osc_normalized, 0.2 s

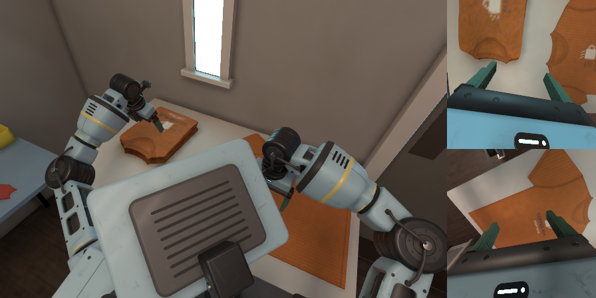R 444 -3 301, 0 0 -100, 14 99 0, 99. L 589 510 280, 35 -2 -94, -15 -99 -3, 99. Base. Camera 14 -27 887, 67 26 -70, 41 -91 5

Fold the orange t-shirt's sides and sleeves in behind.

[0.049, -0.175, -0.026, 0.002, -0.001, -0.141, -0.77, -0.022, -0.101, -0.020, 0.023, 0.028, -0.143, -0.76, 0.000, 0.000, 0.000]
